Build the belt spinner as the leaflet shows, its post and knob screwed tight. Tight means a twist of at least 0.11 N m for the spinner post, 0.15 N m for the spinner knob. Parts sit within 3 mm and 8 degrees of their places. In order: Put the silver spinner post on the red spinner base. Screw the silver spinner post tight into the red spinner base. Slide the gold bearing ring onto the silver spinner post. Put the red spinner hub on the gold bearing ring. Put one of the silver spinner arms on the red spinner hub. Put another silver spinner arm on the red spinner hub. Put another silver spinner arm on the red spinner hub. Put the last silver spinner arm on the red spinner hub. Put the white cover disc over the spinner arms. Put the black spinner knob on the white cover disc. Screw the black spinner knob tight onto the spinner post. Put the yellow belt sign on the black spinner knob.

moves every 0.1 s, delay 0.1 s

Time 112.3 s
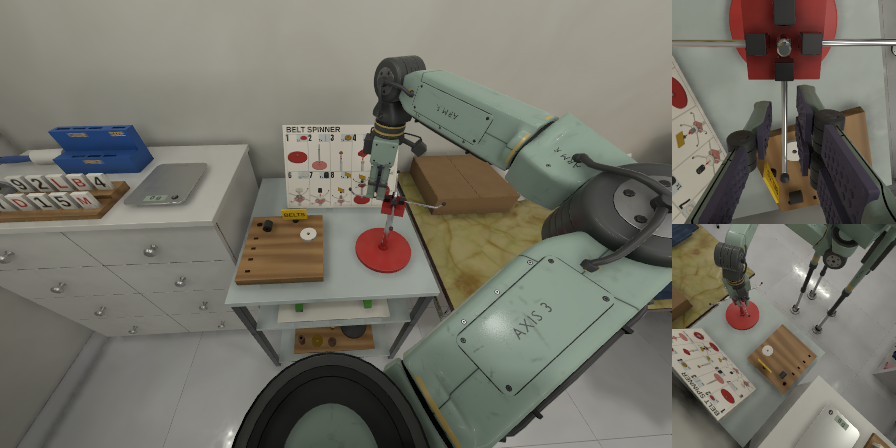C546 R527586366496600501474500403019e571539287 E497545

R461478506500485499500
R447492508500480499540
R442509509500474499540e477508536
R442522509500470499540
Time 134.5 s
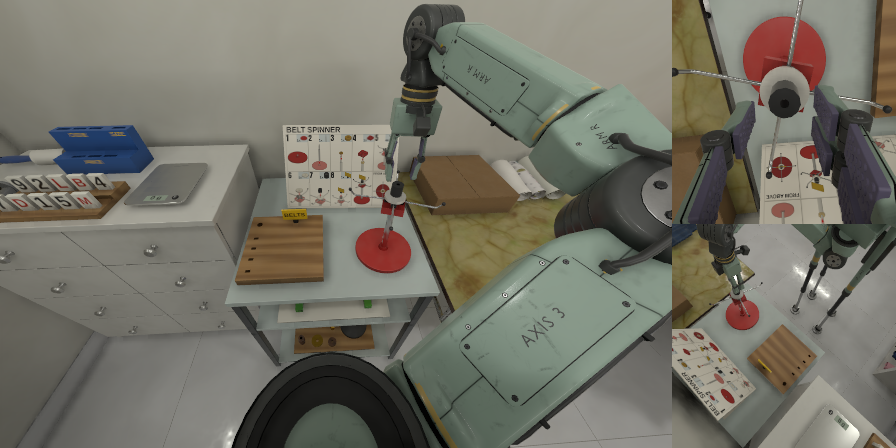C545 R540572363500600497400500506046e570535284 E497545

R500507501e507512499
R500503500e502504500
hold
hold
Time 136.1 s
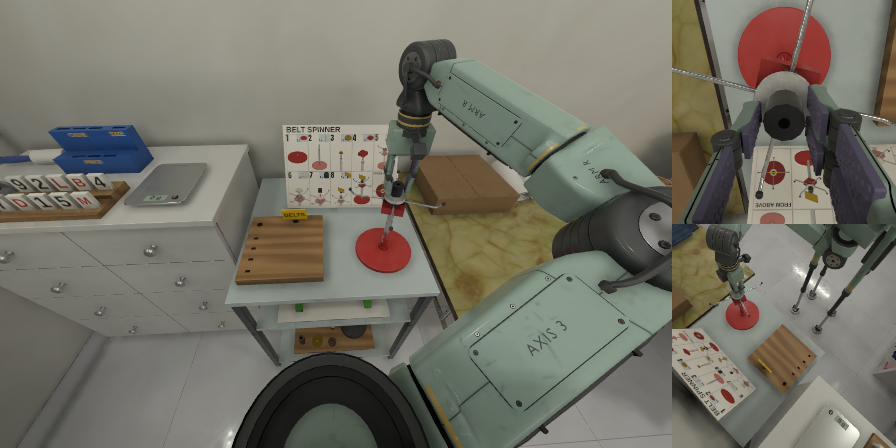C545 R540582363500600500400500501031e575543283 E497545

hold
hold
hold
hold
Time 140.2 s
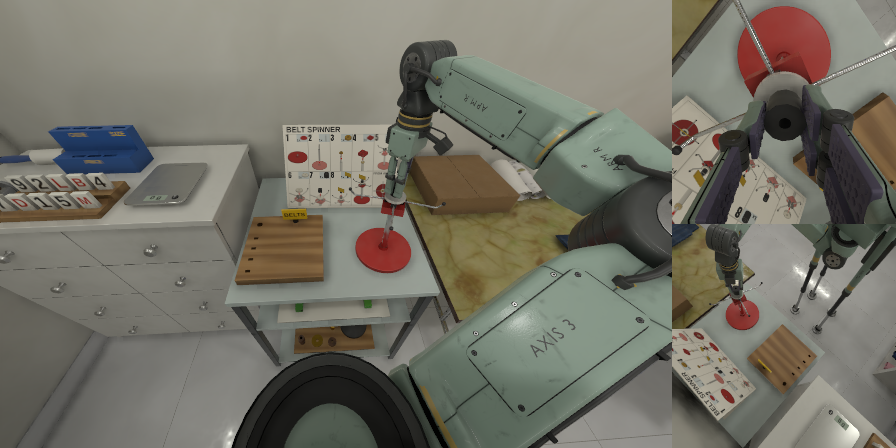C545 R540582364500600500435500424027e573538281 E497545

R500501500500498500500
R500499500500495500500
R500498500500485500500
R500498501500474500500
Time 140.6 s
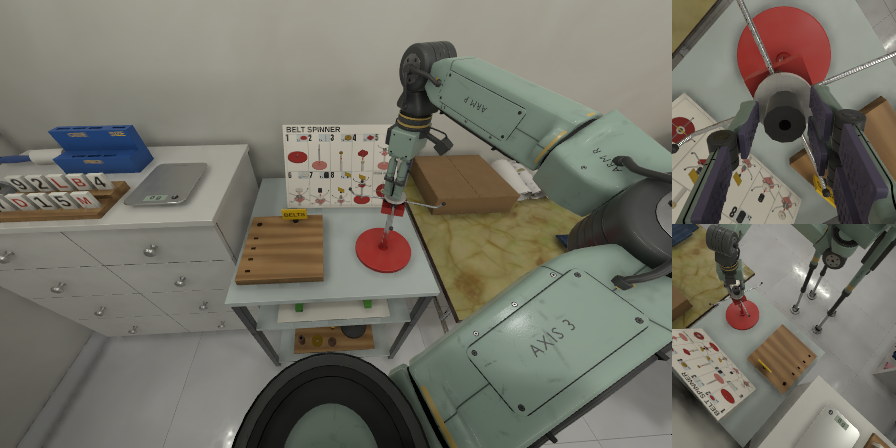C545 R540582363500600500440500420040e573538281 E497545

R500499500500460500500
R500500500500450500500
R500501500500444500500e505519508
R500500501500444500500
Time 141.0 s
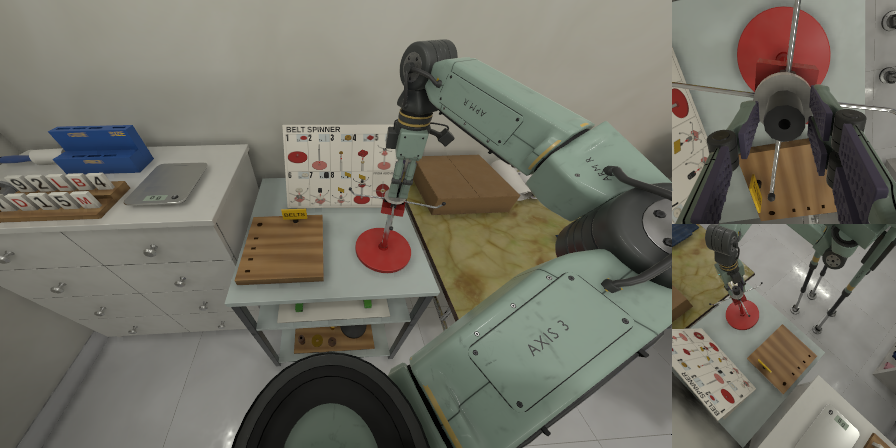C545 R540582363500600500496500400040e575542283 E497545

R499500500500442500500
R499500499500443500500e501503501
R500500499500443500500
R500500500500444500500e500502502
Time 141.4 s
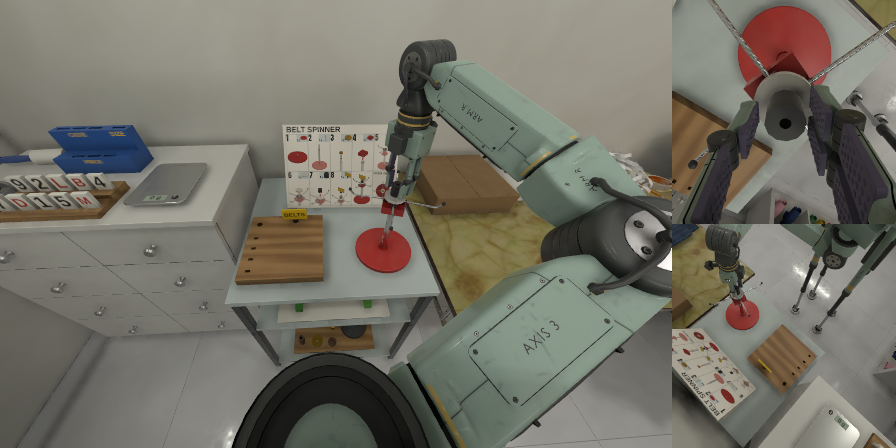C545 R539582363500600500571500429040e576548285 E497545

R500501500500444500500e500498499
R500501500501443500500
R500500499501444500500e501500498
R500500500500444500500e499497499
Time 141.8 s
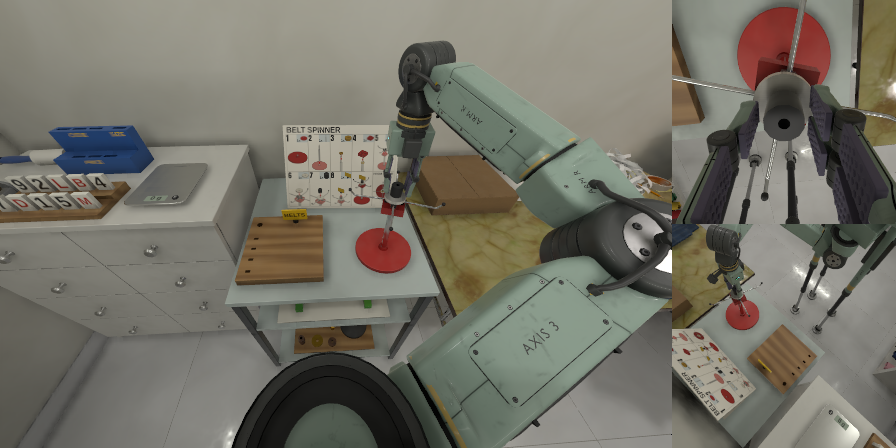C545 R539582363500600500600500503040e576548286 E497545

R500499500500443500500
R500500500500443500500e500498499
R501501500500442500500
R501500499500443500500e500498499
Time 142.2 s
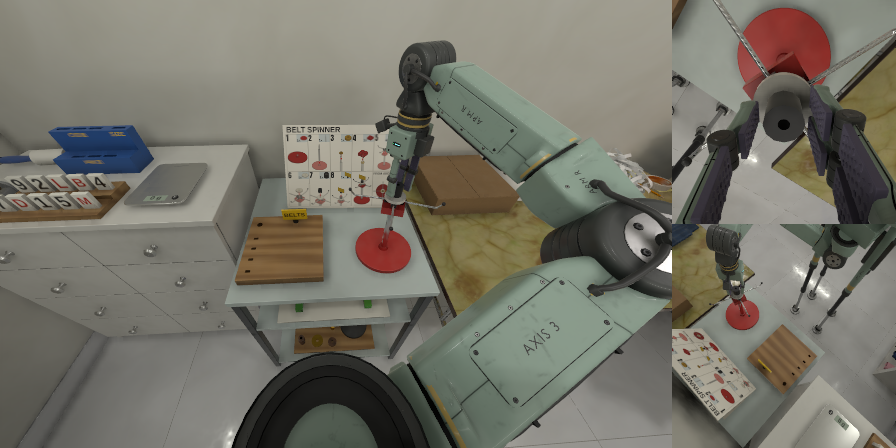C546 R540582363500600500567500574040e576548285 E497545

R500500500500443500500e500499499
R500499500500443500500
R500500500500443500500e500499499
R501501500500443500500
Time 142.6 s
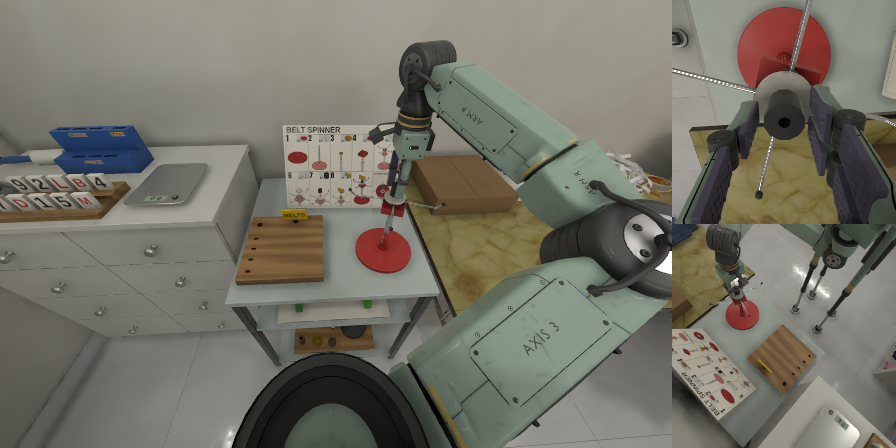C545 R540582363500600500491500600040e576549285 E497545

R501499500500443500500e500501500
R500500500500443500500e499498499
R500500501500442500500
R500500500500446500500e499496499
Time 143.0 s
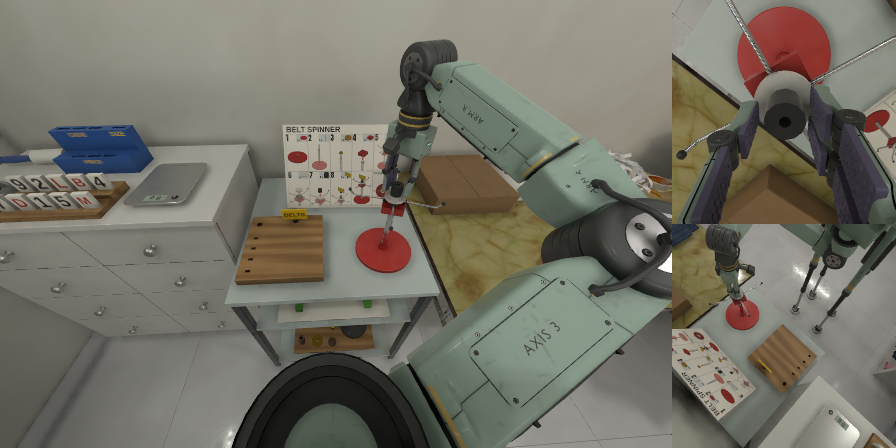C546 R540582363500600500422500562040e576548285 E497545

R500501500500456500500e499494498
R500500500501469500461
R500500500500482500500
R500500500500492500500
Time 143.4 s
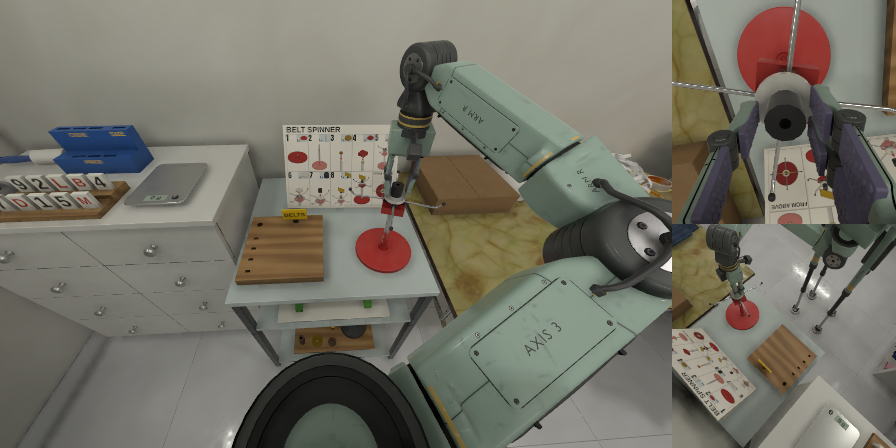C545 R540582363500600500401500510038e576547285 E497545

hold
R501500500500502500500
R501500500500513500500
R500500500500526500500
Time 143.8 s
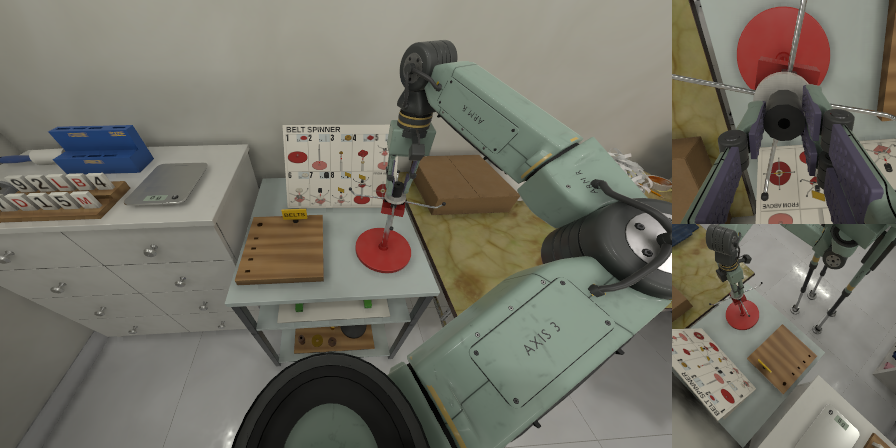C545 R540582363500600500400500509028e576548285 E497545

R501500500500541500500
R501500500500551500500
R500500500500556500500
R500500500500558500500e494479492
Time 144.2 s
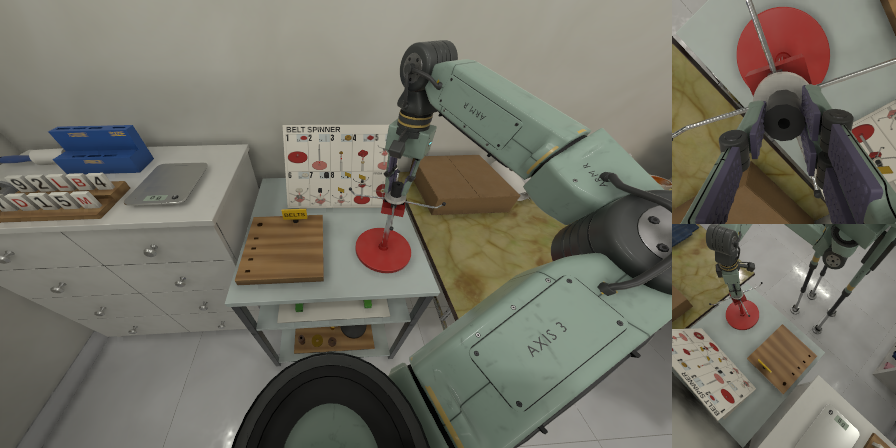C545 R540582363500600500423500564027e575544283 E497545

R500500500500557500500e496487495
R500500500500559500500e498495498
R500500500500558500500e499497499
R500500500500557500500e500499500
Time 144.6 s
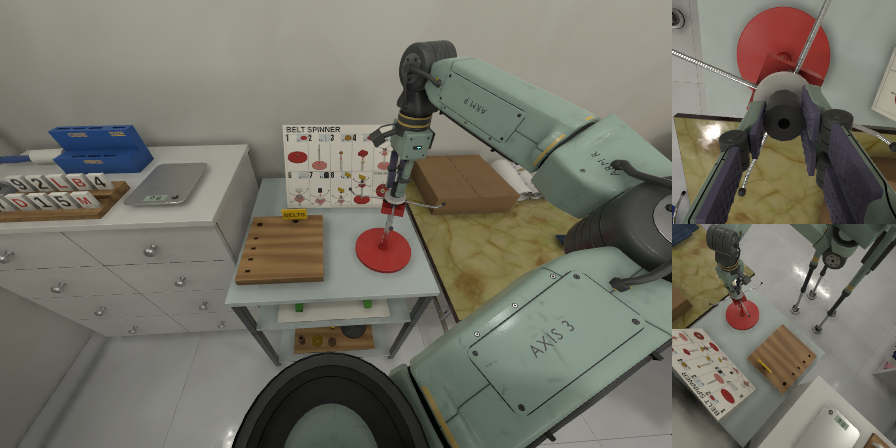C545 R540582363500600500495500600027e574539282 E497545

R500500500500558500500e500499500
R500500500500558500500e500502501
R500500500500559500500e500500500
R500500500500558500500e501503501
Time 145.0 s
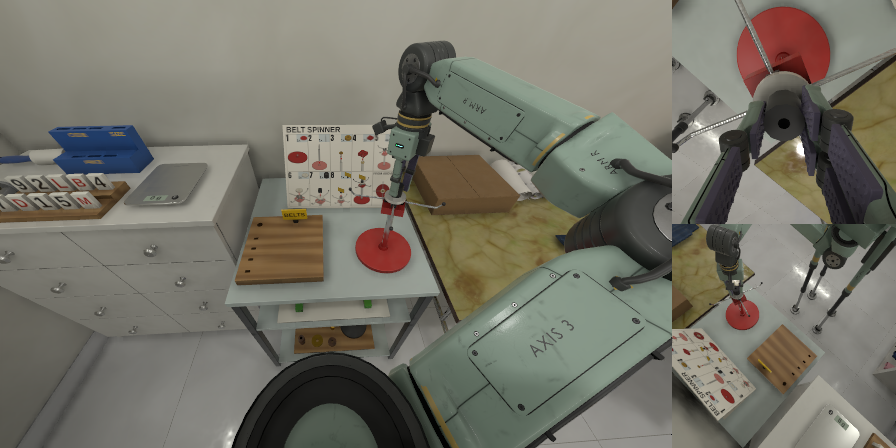C545 R540582363500600500570500572027e574539282 E497545

R500500500500558500500e500500500
R500500500500558500500e500502501
R500500501500557500500
R500500501500557500500e500501501
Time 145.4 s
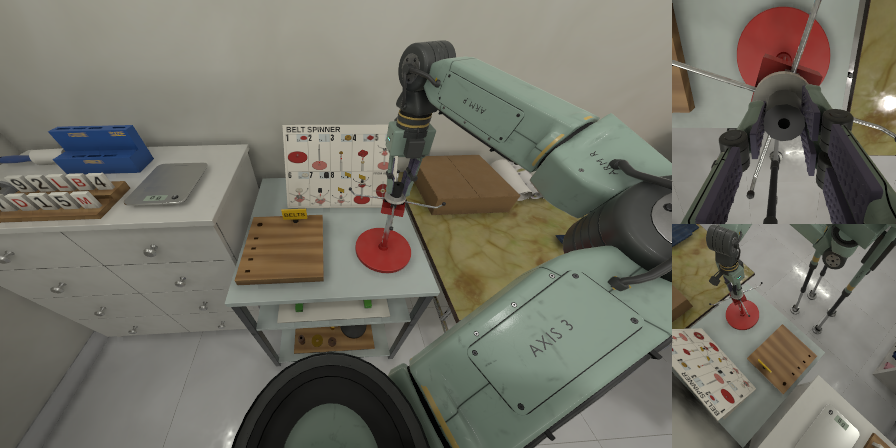C545 R540582363500600500600500497027e574539282 E497545

R500500501500559500500
R500500501500557500500e502504501
R500500501500558500500e501501500
R500500501500557500500e501502500
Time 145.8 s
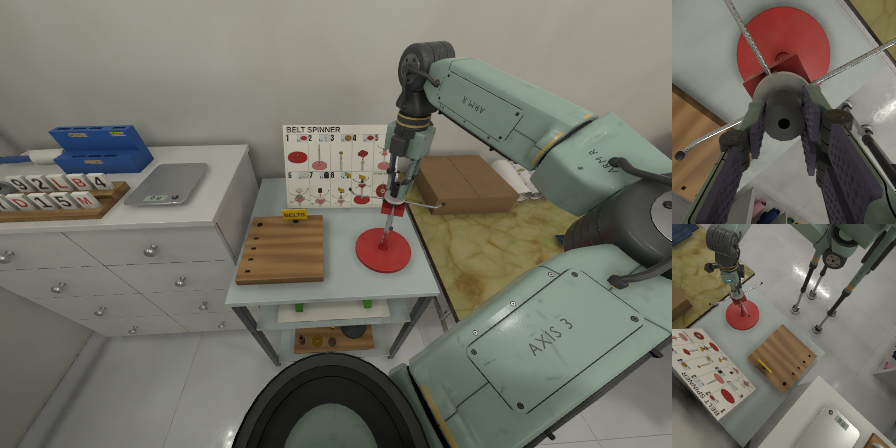C545 R540582363500600500566500425027e573539282 E497545

R500500501500558500500e499498499
R501500501500559500500e501502500
R501500500500558500500e501501499
R501500500500555500500
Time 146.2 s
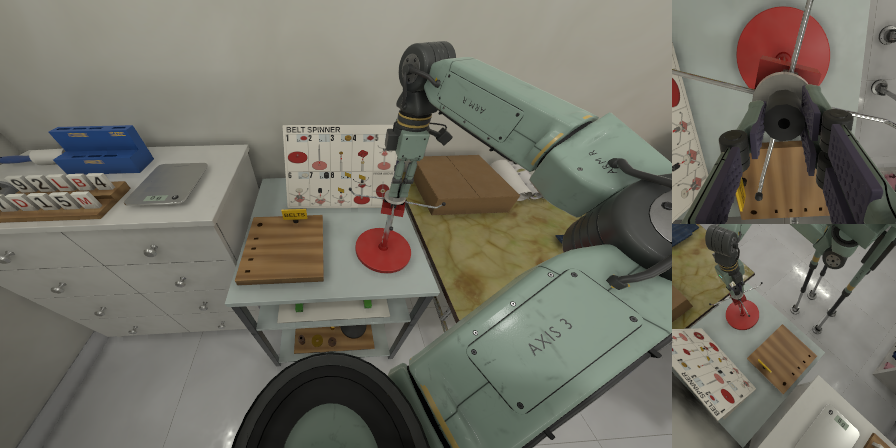C545 R540582363500600499489499401027e574539282 E497545

R501500501500544500500
R501500501500530500500
R501500500500516500500
hold
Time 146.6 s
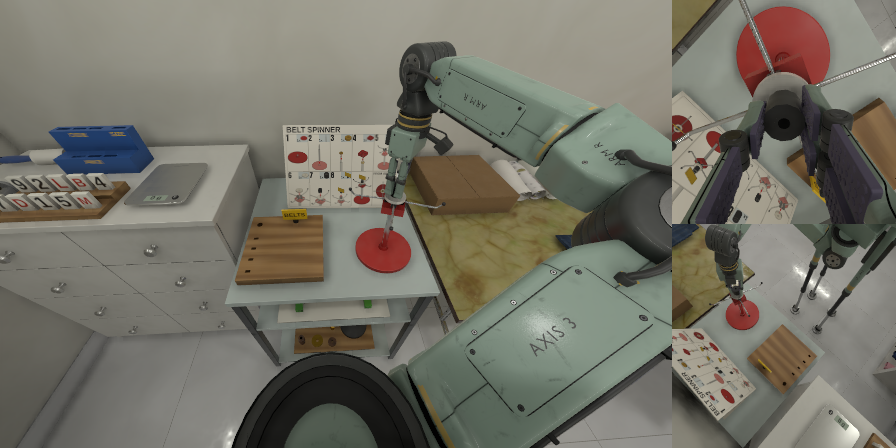C545 R540582363500600500437499422027e572536281 E497545

hold
R501500501500500500513
hold
R501500500500498500500
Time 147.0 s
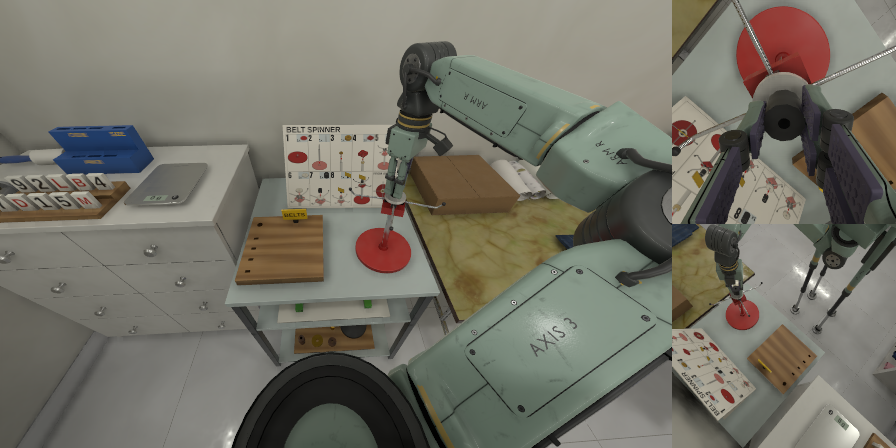C545 R540582364499600500435499424029e572535280 E497545

R500500500500494500500
R499500500500485500500
R499500500500474500500
R500500500500459500500
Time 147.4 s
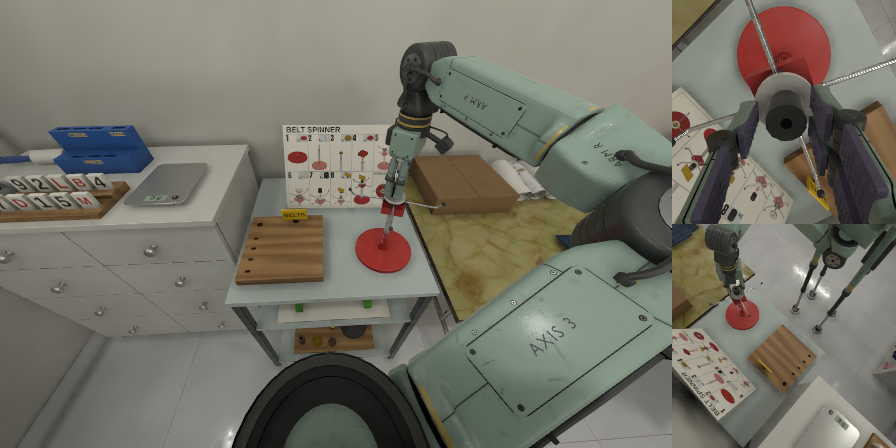C545 R540582364499600500447499415040e572536281 E497545

R500500500501449500500e507518506
R500500500500444500500
R499501500500443500500
R499500500500443500500
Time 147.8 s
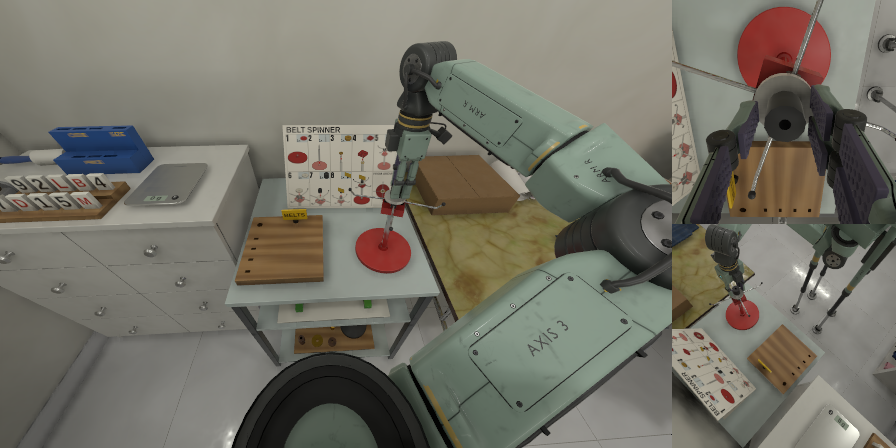C545 R540582364500600500517500401040e575543283 E497545

R500500500500443500500
R500500500500442500500e501508504
R500501500501444500500e501503500
R499500499500444500500
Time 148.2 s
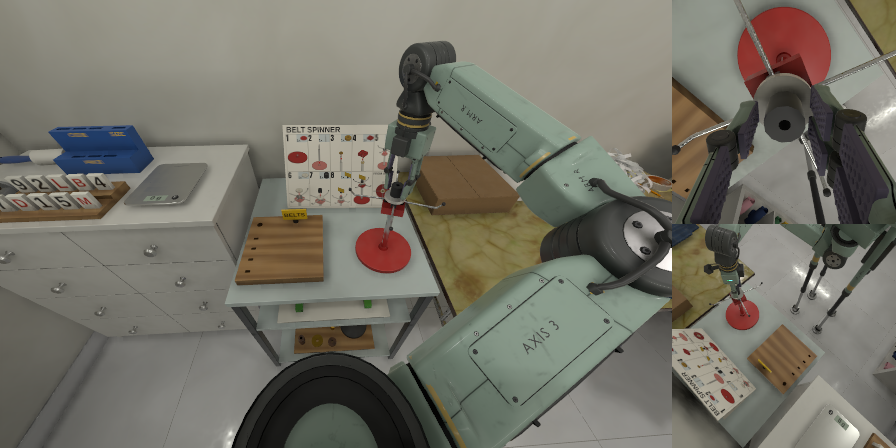C546 R540582364500600500583500445040e576548285 E497545

R500500499500443500500e500498499
R500500500500443500500
R501500499500442500500e500500500
R500500500500443500500e500498498
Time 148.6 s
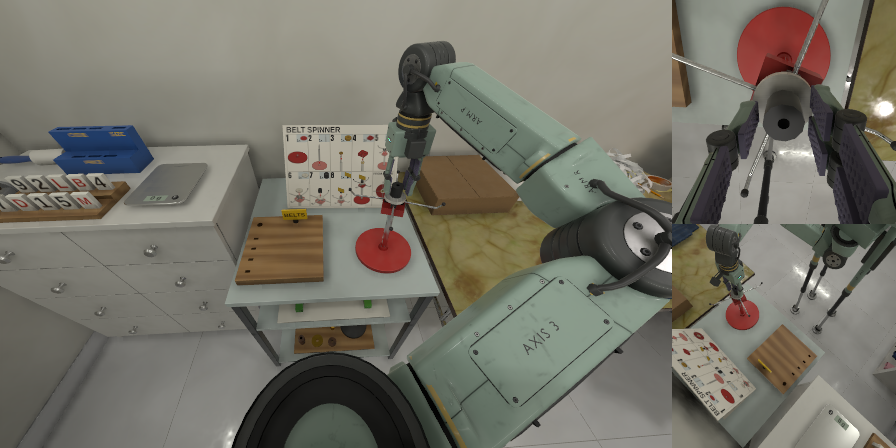C545 R539582363500600500597500523040e576548285 E497545

R500500500500443500500
R500500499500444500500e500497498
R500501500500443500500
R501499500500444500500e500501500
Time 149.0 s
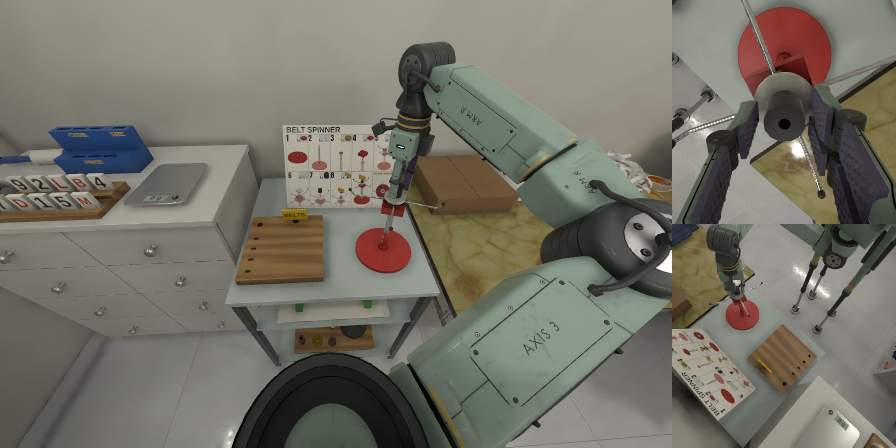C546 R540583363500600500550500587040e576548285 E497545

R500500500500444500500e500498498
R501500500500442500500
R500500500500442500500e500499499
R500501501500442500500e500499499
